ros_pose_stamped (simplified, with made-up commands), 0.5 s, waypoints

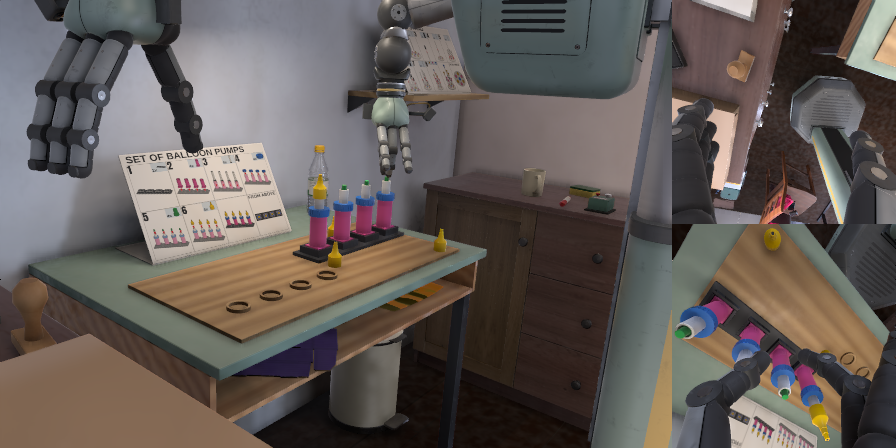R 424 -425 188, -5 8 -100, -57 82 9, 26, tips 0 -23 145, 23 99 133, 0 21 147, -23 103 129. L 338 355 321, -1 0 -100, 0 -100 0, 126, tips 0 76 145, 23 -74 147, 0 -74 147, -23 -74 147. Base. Camera -60 731 398, 44 -86 -26, -88 -47 5
right_pose: {position: {x: 0.4239, y: -0.4251, z: 0.1876}, orientation: {x: 0.299, y: -0.953, z: -0.043, w: 0.013}}
right_gripper: {position: 0.0265}
right_thumb: {thumb_x: 0.0000, thumb_y: -0.0227, thumb_z: 0.1452}
right_index: {index_x: 0.0230, index_y: 0.0987, index_z: 0.1326}
right_middle: {middle_x: 0.0000, middle_y: 0.0214, middle_z: 0.1467}
right_ring: {ring_x: -0.0230, ring_y: 0.1029, ring_z: 0.1290}
left_pose: {position: {x: 0.3377, y: 0.3552, z: 0.3206}, orientation: {x: 1.000, y: 0.000, z: -0.004, w: 0.001}}
left_gripper: {position: 0.1261}
left_thumb: {thumb_x: 0.0000, thumb_y: 0.0757, thumb_z: 0.1449}
left_index: {index_x: 0.0230, index_y: -0.0741, index_z: 0.1465}
left_middle: {middle_x: 0.0000, middle_y: -0.0741, middle_z: 0.1465}
left_ring: {ring_x: -0.0230, ring_y: -0.0741, ring_z: 0.1465}
base: {forward: 0.0000, left: 0.0000, turn_left: 0.000}

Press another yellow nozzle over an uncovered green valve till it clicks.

right_pose: {position: {x: 0.4199, y: -0.4276, z: 0.1891}, orientation: {x: 0.298, y: -0.953, z: -0.044, w: 0.009}}
right_gripper: {position: 0.0266}
right_thumb: {thumb_x: 0.0000, thumb_y: -0.0232, thumb_z: 0.1451}
right_index: {index_x: 0.0230, index_y: 0.1021, index_z: 0.1294}
right_middle: {middle_x: 0.0000, middle_y: 0.0215, middle_z: 0.1470}
right_ring: {ring_x: -0.0230, ring_y: 0.1020, ring_z: 0.1297}
left_pose: {position: {x: 0.3326, y: 0.3525, z: 0.3235}, orientation: {x: 1.000, y: 0.000, z: 0.000, w: 0.000}}
base: {forward: -0.0298, left: -0.0125, turn_left: -0.005}
